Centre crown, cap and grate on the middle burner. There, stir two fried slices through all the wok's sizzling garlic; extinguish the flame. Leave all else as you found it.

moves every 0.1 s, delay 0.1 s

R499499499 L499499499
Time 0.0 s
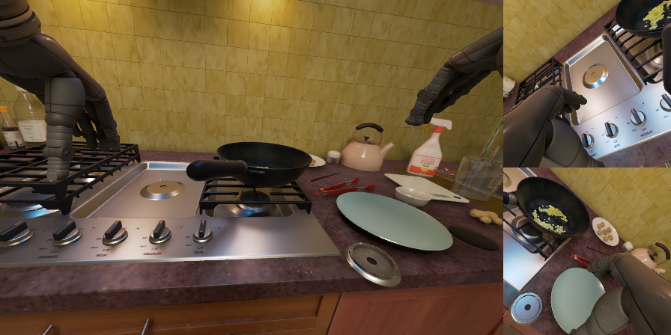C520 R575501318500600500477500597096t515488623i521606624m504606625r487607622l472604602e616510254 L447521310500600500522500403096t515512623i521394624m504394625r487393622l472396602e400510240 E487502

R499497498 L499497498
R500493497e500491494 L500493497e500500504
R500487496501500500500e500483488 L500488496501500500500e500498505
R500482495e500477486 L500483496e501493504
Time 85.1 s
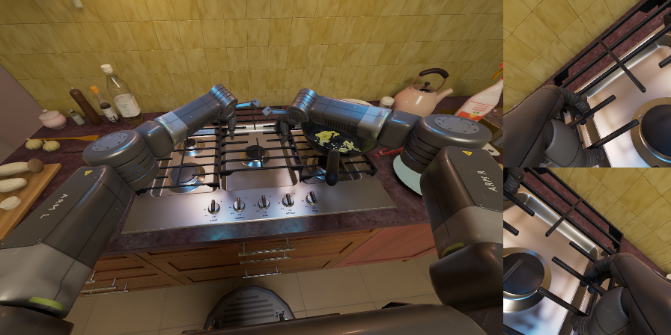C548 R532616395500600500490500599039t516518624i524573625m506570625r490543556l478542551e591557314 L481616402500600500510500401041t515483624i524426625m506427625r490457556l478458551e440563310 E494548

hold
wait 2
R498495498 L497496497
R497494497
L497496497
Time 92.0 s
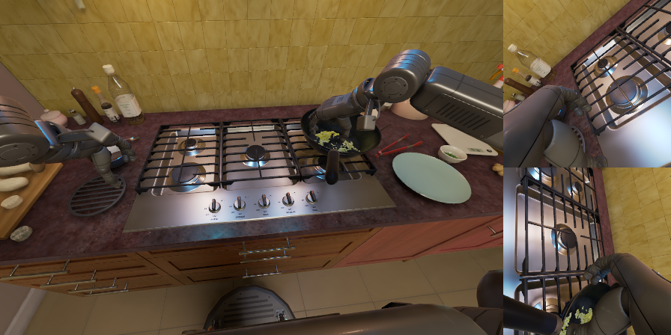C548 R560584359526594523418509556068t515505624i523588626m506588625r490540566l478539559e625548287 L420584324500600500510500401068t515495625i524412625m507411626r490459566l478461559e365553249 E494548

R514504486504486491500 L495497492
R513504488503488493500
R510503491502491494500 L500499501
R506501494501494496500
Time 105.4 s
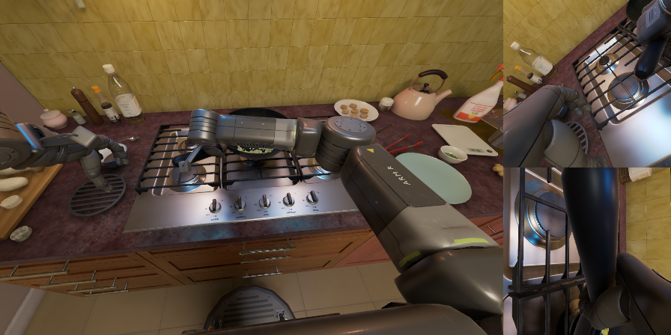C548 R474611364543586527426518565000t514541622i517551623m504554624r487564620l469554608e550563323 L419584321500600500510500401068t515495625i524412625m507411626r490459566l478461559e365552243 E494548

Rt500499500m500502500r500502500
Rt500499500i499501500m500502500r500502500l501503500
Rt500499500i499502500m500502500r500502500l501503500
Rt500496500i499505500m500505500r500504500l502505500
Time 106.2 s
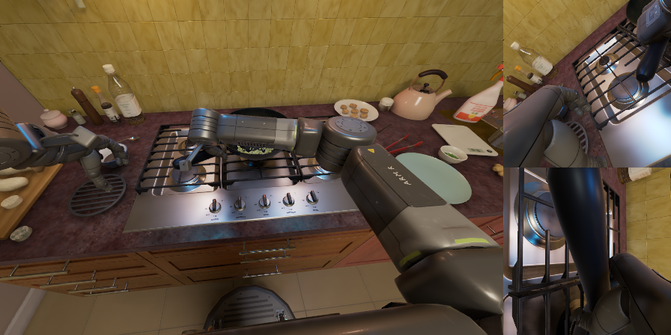C548 R475611364543587526426518565036t515521624i517571625m504573625r487579622l471571610e550563323 L419584321500600500510500401068t515495625i524412625m507411626r490459566l478461559e365552243 E494548

Ri503506501m500504501r500505500l502509499
Rm500498501r500499500
Rr500497500
Rm500499500r500496500
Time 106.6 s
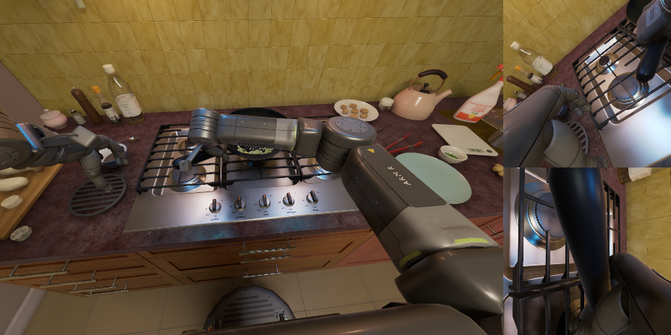C548 R474611364543587526426518565053t515513625i521581626m504581625r487584622l473583609e550563323 L419584321500600500510500401068t515495625i524412625m507411626r490459566l478461559e365552243 E494548

R501496499499500501500r500496500
R501492498497501501500
R500485498498501501500r500499500
R498478497
R496472496
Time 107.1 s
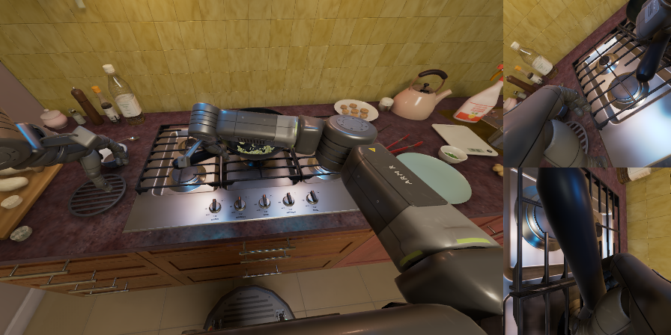C548 R474608364542588523426518565053t515513625i521581626m504581625r487581622l473583609e550561323 L419584321500600500510500401068t515495625i524412625m507411626r490459566l478461559e365552243 E494548

R495467496
R496466495
R497466493499501501500
R504472489499503503500e501484501
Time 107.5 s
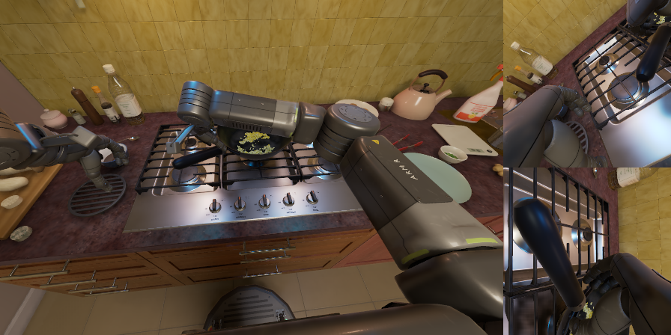C548 R472596363542588523426518565053t515513625i521581626m504581625r487581622l473583609e548555323 L419584321500600500510500401068t515495625i524412625m507411626r490459566l478461559e365552243 E494548

R512479486499506504500 Le500500500
R523488480498509506500
R531495475497511509500
R537505472497513510500
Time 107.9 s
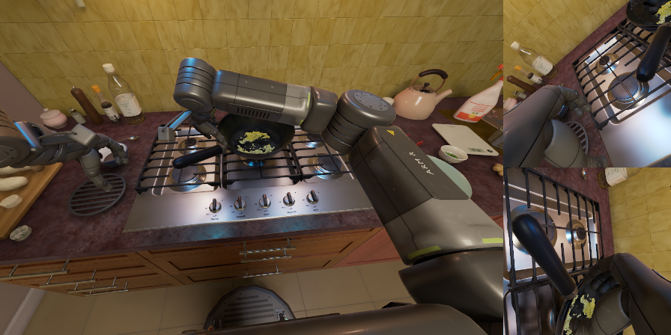C548 R476586357538591519430515570053t515513625i521581626m504581625r487581622l473583609e553550324 L419583321500600500510500401068t515495625i524412625m507411626r490459566l478461559e365552244 E494548

R538506471497514510500
R538508471496514510500
R537510472496514510500
R534516476497515509500
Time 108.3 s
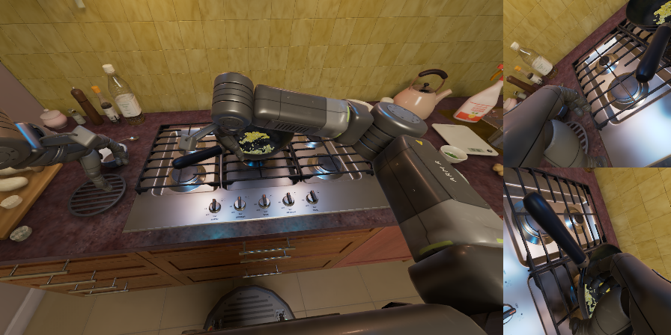C548 R489589346528596510442509581053t515513625i521581626m504581625r487581622l473583609e570557322 L419583321500600500510500401068t515495625i524412625m507411626r490459566l478461559e365552243 E494548

R531522481498515509500
R527530486499516508500
R523535490500516508500
R521538492500515507500
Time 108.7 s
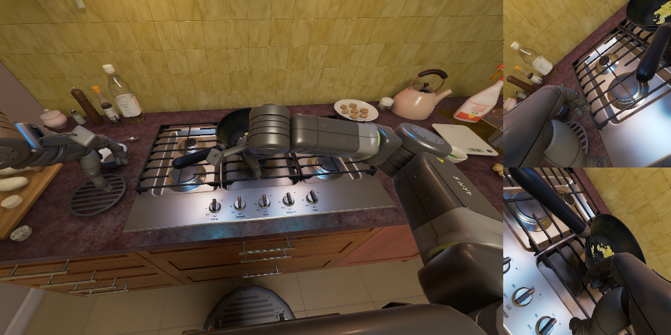C548 R503599336514599501462504593053t515513625i521581626m504581625r487581622l473583609e584566318 L418583321500600500510500401068t515495625i524412625m507411626r490459566l478461559e365552243 E494548

R520539493500515507500
R517538494500513506500
R514537495500511505500
R509532496500507503500e510515489
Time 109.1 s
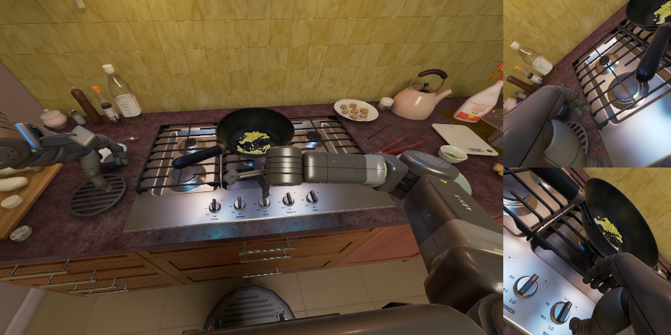C548 R511615333503600500483501599053t515513625i521581626m504581625r487581622l473583609e592578311 L418583321500600500510500401068t515495625i524412625m507411626r490459566l478461559e365552243 E494548

R506528498501503502500
R503522500501501501500
R502518500
R501512500
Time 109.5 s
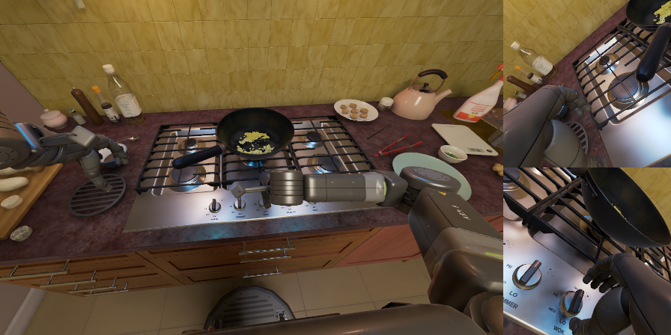C548 R513628332500600500490500599053t515513625i521581626m504581625r487581622l473583609e595584307 L418584321500600500510500401068t515495625i524412625m507411626r490459566l478461559e364552243 E494548

R501507499
R501503499
hold
hold
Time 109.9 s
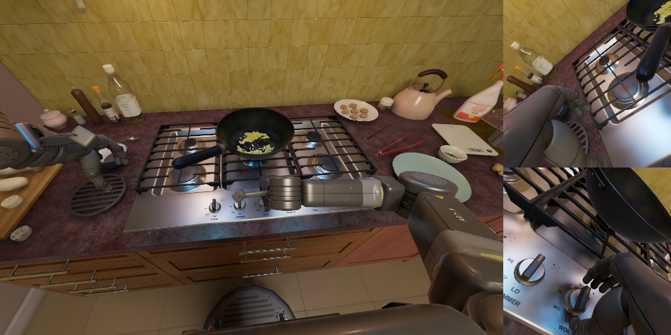C548 R513632332500600500490500599053t515513625i521581626m504581625r487581622l473583609e596586306 L418584321500600500510500401068t515495625i524412625m507411626r490459566l478461559e365552243 E494548

Rt500501500i500498500m500498500r500498500l500497500
Rt500505500i500495500m500495500r500495500l500493500
Rm500495500r500495500
Rt500505500i500494500m500495500r500495500l500494500
Rt500504500i500494500m500495500r500495500l500494500
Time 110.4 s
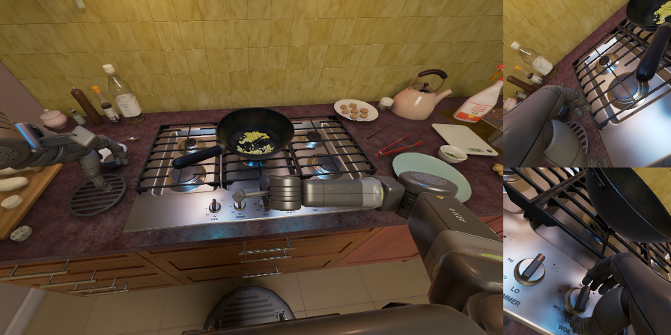C548 R513632332500600500490500599047t515516625i521578626m504577625r487578622l473578609e596586306 L418584321500600500510500401068t515495625i524412625m507411626r490459566l478461559e365552243 E494548

Rt500504500i500494500m500495500r500495500l500494500
Rt500504500i500497500m500495500r500495500l500494500
Rt500505500i500499500m500495500r500495500l500495500
Rt500500499m500495500r500495500l500495500
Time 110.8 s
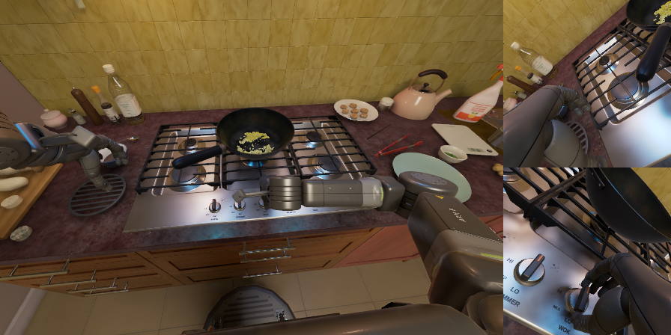C548 R513632332500600500490500599036t515520625i521572626m504571625r488571622l472570609e596586306 L418584321500600500510500401068t515495625i524412625m507411626r490459566l478461559e365552243 E494548

Rm500495500r500495500l500495500
Rt500499500m500495500r500495500l500495500
Rm500495500r500495500l500496500
Rm500495500r500495500l500496500
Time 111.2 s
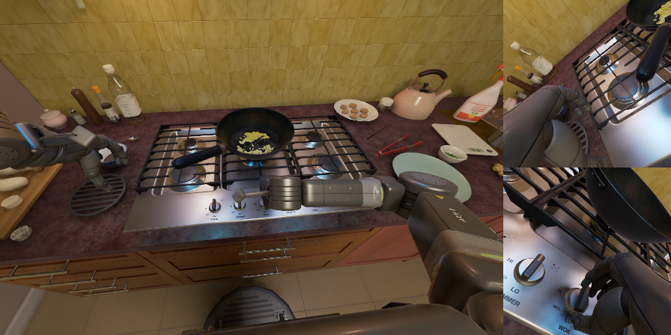C548 R513632332500600500490500599033t515520624i521573626m504564625r488564622l472563609e596586306 L418584321500600500510500401068t515495625i524412625m507411626r490459566l478461559e365552243 E494548

Rt500511498i500492498m500497498r500498500l500501500
Rt501521495i500488497m500495497
Rt502529491i500484495m501493496r500501500
Ri499483496m501492497
Rt503530490i499481495m501489496r500499500l500499500
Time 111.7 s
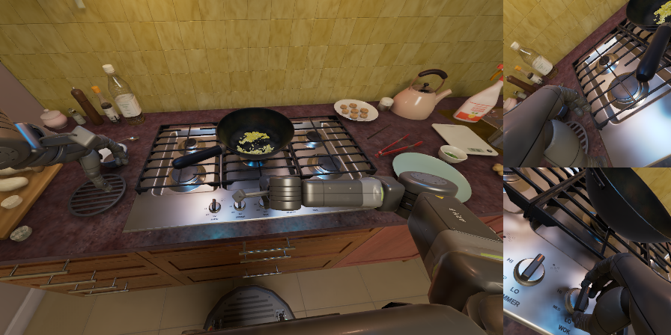C548 R513632332500600500490500599030t515522624i521571625m503563625r487561622l472562609e596586306 L418584321500600500510500401068t515495625i524412625m507411626r490459566l478461559e365552243 E494548

Rt503534488i499479494m501488495
Rt502528491i500482495m501489496
hold
Rt503531489i499480494m500488495
Rt503533488i498479494
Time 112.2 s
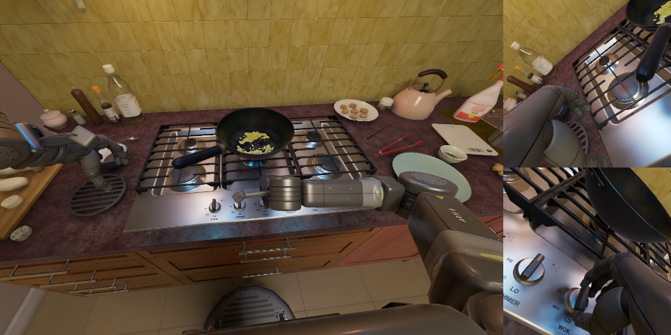C548 R513632332500600501490499599029t515523624i522571626m504564626r488560622l472562609e595586306 L418584321500600500510500401068t515495625i524412625m507411626r490459566l478461559e364552243 E494548

R500500500499497500500t504539484i498476492m501486494
R500499500499489500500t503533488i499478494m501489496
R500499500500478500500t503531489i500479494
R500500500500467501500e526481491
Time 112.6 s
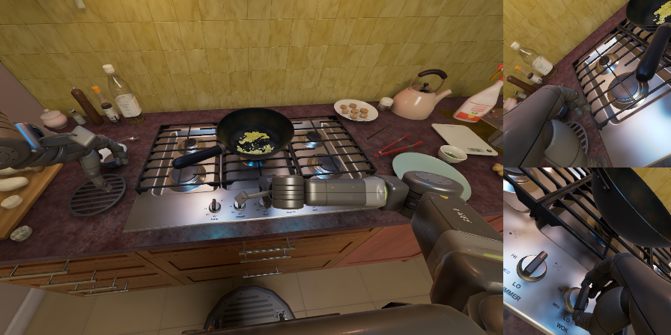C548 R513632332500600500479500598029t515524624i521571626m503563625r488560622l472562609e597585305 L418584321500600500510500401068t515495625i524412625m507411626r490459566l478461559e364552243 E494548

R500500499499460501500t503527491i499481495m501491496
R500500499499458500500
R500500498499458500500t503531490i498479494m502490496
R500500498499460500500t503535487i499477493m502489495e509475501
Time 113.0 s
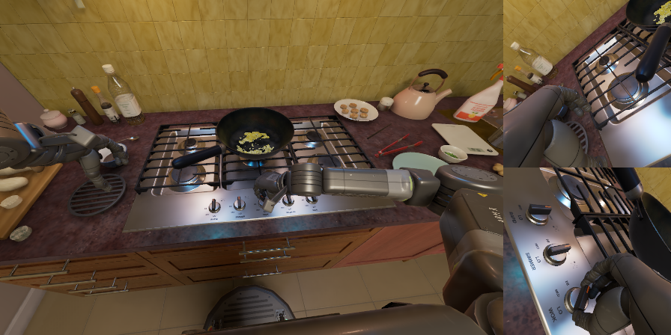C548 R513632333501600500429500570029t515524624i521572626m503563625r488560622l472562609e607576301 L418583321500600500510500401068t515495625i524412625m507411626r490459566l478461559e364552243 E494548

R501500497499462500500t504538485i499474492m502487495
R501500497499463500500
R501500497499464500500m501486494
R501500497499468500500e490496509
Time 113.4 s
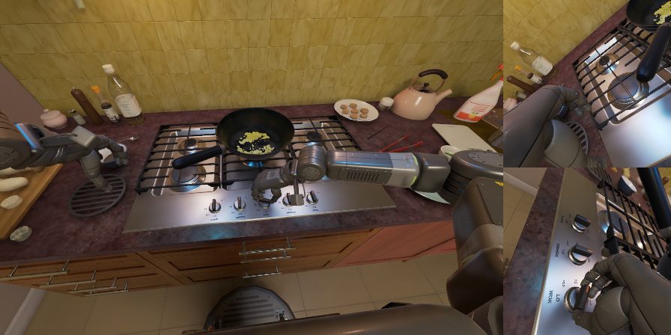C548 R513632333500600500402500522028t515525624i522572626m504564626r488560622l472562609e609568303 L418584321500600500510500401068t515495625i524412625m507411626r490459566l478461559e365552243 E494548

R501500497499473500500
R501500497499482500500
hold
R502500496500498499500
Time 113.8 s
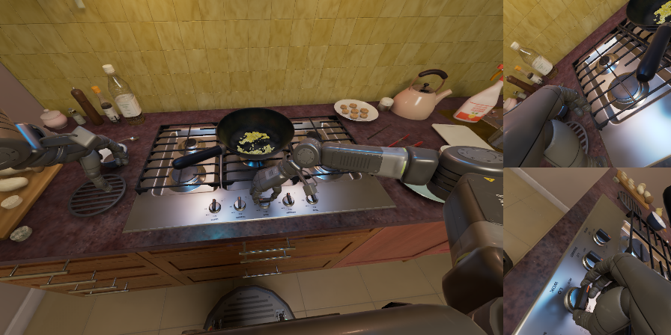C548 R513632333499600500400499490028t515525624i521572626m503563626r488560622l472562609e606568305 L418584321500600500510500401068t515495625i524412625m507411626r490459566l478461559e365552243 E494548

hold
hold
R501499499500500500500
hold
hold
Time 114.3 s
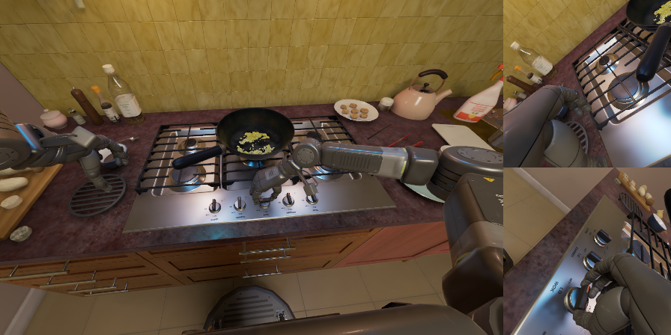C548 R513632333499600501401499489028t515525624i521572626m503564626r488560622l472562609e606568305 L418584321500600500510500401068t515495625i524412625m507411626r490459566l478461559e365552243 E494548

hold
Rt503530490i499478494m501489496
Rt501512497i499492498m501496498
Rt500499500i500501500m500501500
Rt500499500i500501500m500502500r500502500l500502500
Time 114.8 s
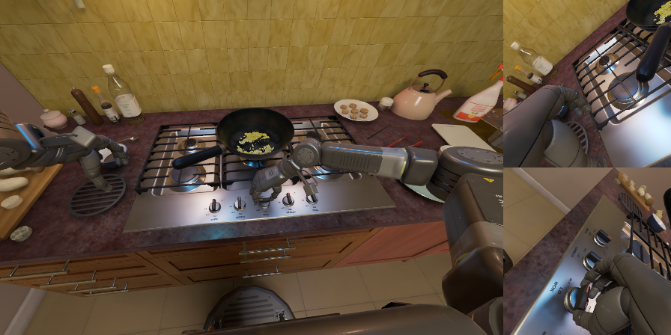C548 R513632333498600501401498489029t515524624i521573626m503563626r488560622l472562609e606568306 L418584321500600500510500401068t515495625i524412625m507411626r490459566l478461559e365552243 E494548

Rt500498500i500501500m500502500r500503500l500503500
Rt500498500i500502500m500503500r500503500l500503500
Rt500496500i500504500m500506500r500506500l500506500
Rt500492500i500508499m500512500r500510500l500513501
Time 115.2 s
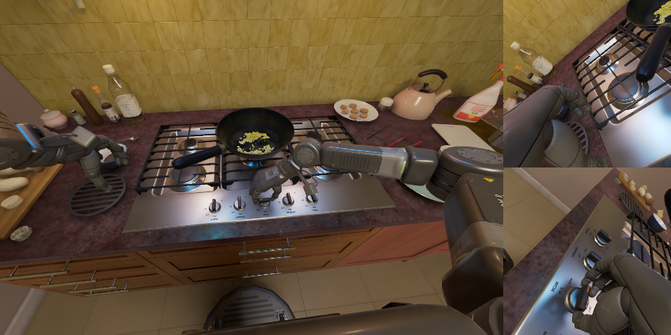C548 R513632333499600501401499489035t515521624i522575626m503566626r487563622l472565609e605568306 L418584321500600500510500401068t515495625i524412625m507411626r490459566l478461559e364552243 E494548

Rt500489500i500512499m501516500r500515500l500519500
Rt500490500m501513499r500517500l500516500
Ri499503500l501509499
Rt501498500i499498500m500503500l501504500
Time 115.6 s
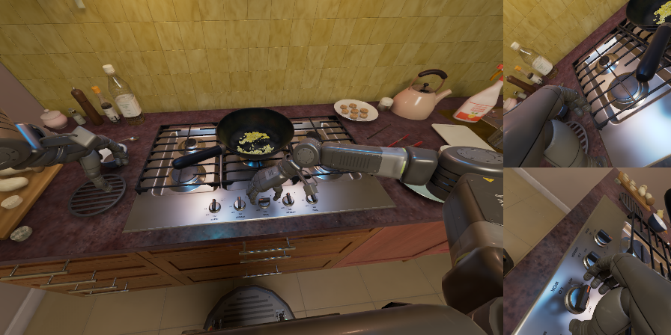C548 R513632333499600501401499489060t514510624i522587625m504583625r487581622l472585609e605568306 L418584321500600500510500401068t515495625i524412625m507411626r490459566l478461559e364552243 E494548

hold
Ri500498500r500501500
hold
R501499498
R501499497499500499500
R502495498
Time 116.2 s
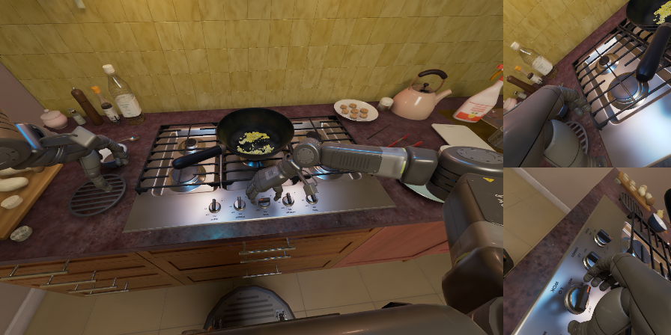C548 R513632333499600501401499489061t515509624i521584625m504585626r487585622l473587609e605568306 L418584321500600500510500401068t515495625i524412625m507411626r490459566l478461559e364552243 E494548

R501490499
R503485499
R505480499500502500500
R511479498500506500500
